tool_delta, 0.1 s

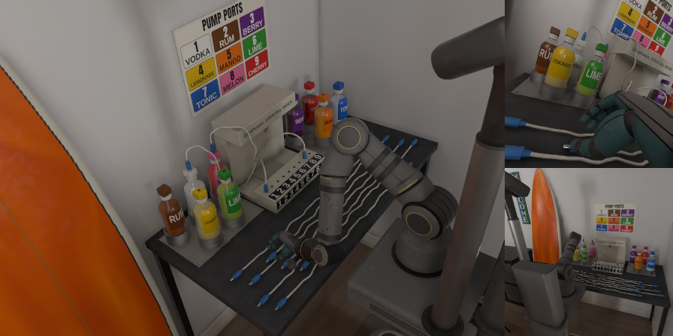R -46 1005 866, -55 82 15, -30 -36 89, 24, tips 13 21 105, 20 58 105, 5 57 106. Base. Camera 1072, -7 62 78, 99 11 0

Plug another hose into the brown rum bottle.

R569499514524487467501t500500500i500500500m500500500 B500500500
